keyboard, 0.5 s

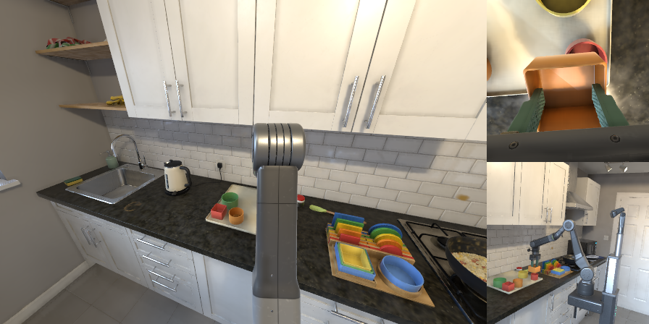R 141 532 626, 0 100 1, 94 0 -33, 56. Base. Camera 691, 0 40 92, 100 0 0

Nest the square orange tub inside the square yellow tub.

> d124 r7 s69 z3
